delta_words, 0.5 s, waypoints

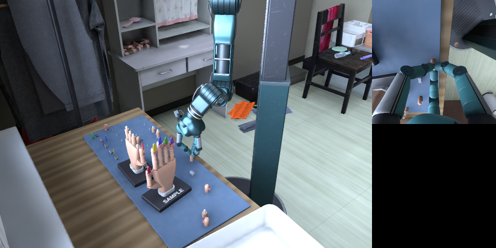R -6 732 972, 0 100 1, 100 0 6, 3, tips 0 -9 151, 8 5 152, -9 5 152. Base. Camera 783, -2 53 85, 100 4 0

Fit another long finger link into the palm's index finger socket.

R left 72 up 122 near 34 tipnear 11 cw 9 tipleft 6 close 3t500507496i490494494m510494494 B500500500
